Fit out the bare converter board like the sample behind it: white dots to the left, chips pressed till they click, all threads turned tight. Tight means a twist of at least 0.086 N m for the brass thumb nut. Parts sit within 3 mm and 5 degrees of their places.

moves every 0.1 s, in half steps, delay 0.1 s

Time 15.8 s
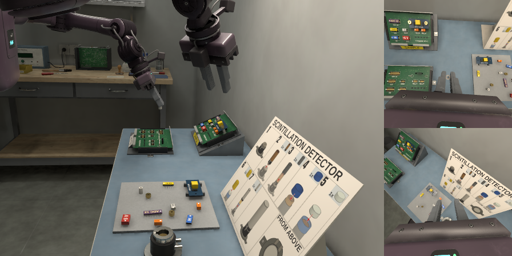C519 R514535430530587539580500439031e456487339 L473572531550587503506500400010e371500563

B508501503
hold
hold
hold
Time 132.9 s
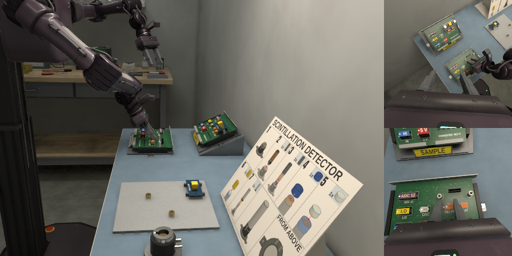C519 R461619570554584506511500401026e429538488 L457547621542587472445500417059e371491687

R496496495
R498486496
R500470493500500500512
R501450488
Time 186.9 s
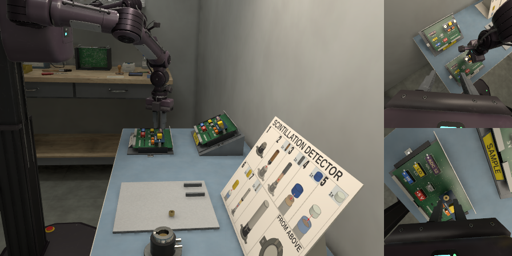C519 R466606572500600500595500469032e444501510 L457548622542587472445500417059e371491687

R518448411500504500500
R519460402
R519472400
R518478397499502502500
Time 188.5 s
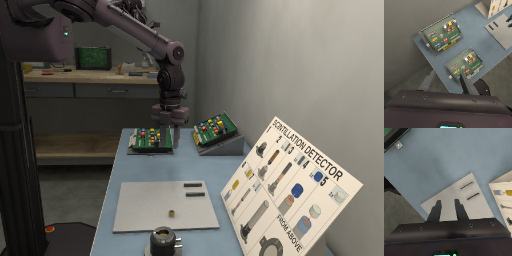C519 R482596482500600500593500464032e425489451 L457547621542587472445500417059e371491687

R512520395e485518483
R511524397500502500500e493516493
R510528401e497526498
R508534405498502499500e504532501
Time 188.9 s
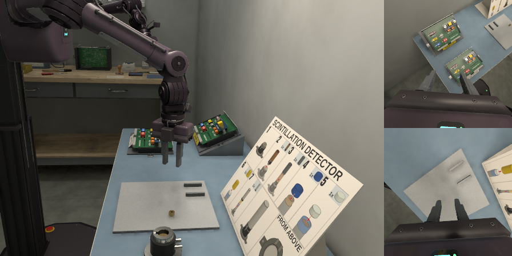C519 R485602459500600501593501463032e422494447 L457547621542587472445500417059e371491687

R506542411498502499500
R503548423
R502546443498502499500
R500542464
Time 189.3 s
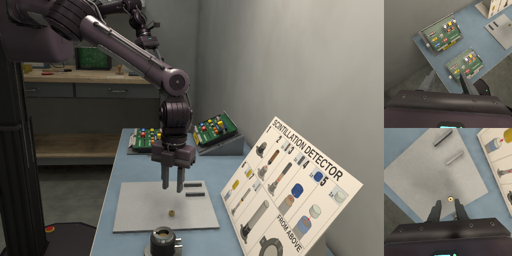C519 R487613441500600500592500461032e424501450 L457547621542587472445500417059e371491687

R498528482
R497510493
R497500501
R496498502500502500500
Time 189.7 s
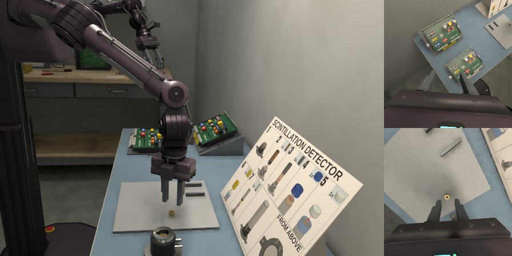C519 R487617439500600500592500461032e425504451 L457547621542587472445500417059e371491687

hold
R497498501500500500500
R498506503
R497520508
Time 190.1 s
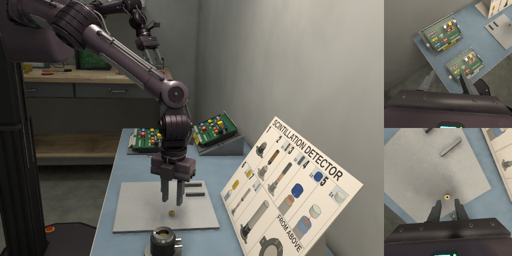C519 R487617439500600500592500461032e425504452 L457547621542587472445500417059e371491687

R497532508
R497534505
R498528503
R497520501
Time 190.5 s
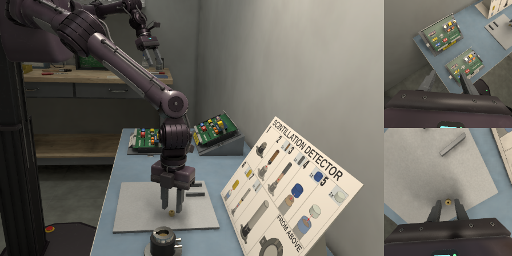C519 R487625440500600500592500461032e427510455 L457547621542587472445500417059e371491687

R497512501
hold
hold
R497498501500500500468
hold
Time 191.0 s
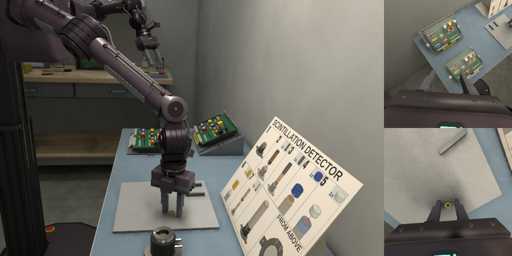C519 R487626440500600500592500461032e427511456 L457547621542587472445500417059e371491687

hold
hold
hold
hold
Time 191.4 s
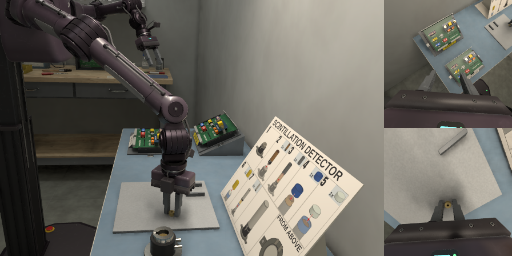C519 R487627440500600500592500461015e427511457 L457547621542587472445500417059e371491687

hold
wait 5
R495496504
hold
hold
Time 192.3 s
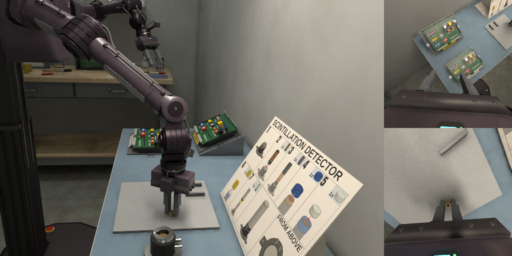C519 R486626440500600500592500461015e427511456 L457547621542587472445500417059e371491687

R496498502
hold
R497496501
R497488501
R496476502
R497458505501498498500
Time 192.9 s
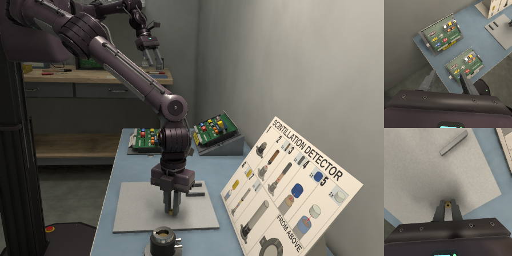C519 R486624440500600500592500461015e426509455 L457547621542587472445500417059e371491687

R495446511500496500500
R491448535500490500500
R486458560500486500500
R484466583500484500500
